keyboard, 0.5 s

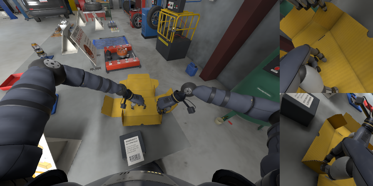R 138 530 294, 0 100 -1, -100 0 -5, 0, tips 15 42 124, 17 53 125, 6 44 64, -10 41 57, -21 40 52. L -8 598 373, 1 100 1, -100 1 -5, 45, tips 15 -5 124, 15 -86 125, 6 -44 73, -10 -41 64, -22 -39 58. Base. Head 0 49. Camera 1415, 0 75 66, 100 0 0

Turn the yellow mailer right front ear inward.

R> a3 f6 w47 middle 0 1 -1 ring 0 2 0 little 0 1 -1
